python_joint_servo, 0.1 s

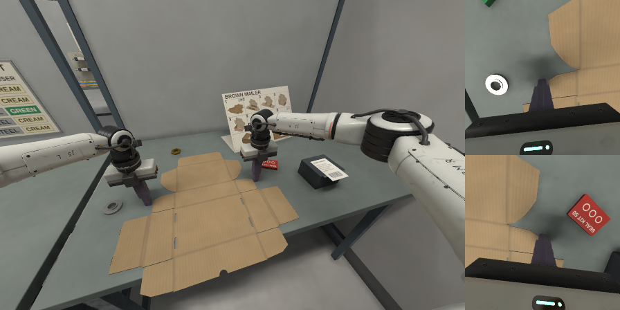R joints 94 34 -105 68 -82 79 -146, 576 -250 812, 0 0 -100, 0 -100 0, 0. L joints 95 23 -109 66 -78 77 -139, 577 166 812, 0 0 -100, 0 -100 0, 0. Torso joints 291. Base. Camera 154 -25 1275, 77 -23 -59, -28 -96 0
right.servo_j([1.633, 0.588, -1.838, 1.194, -1.435, 1.373, -2.556])
right.gripper.move(0.000)
left.servo_j([1.665, 0.394, -1.907, 1.145, -1.362, 1.338, -2.432])
left.gripper.move(0.000)
torso.move(0.291)
base.move(0.000, 0.000, 0.000)

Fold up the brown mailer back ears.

right.servo_j([1.632, 0.578, -1.836, 1.192, -1.435, 1.372, -2.548])
left.servo_j([1.663, 0.383, -1.904, 1.137, -1.361, 1.337, -2.428])
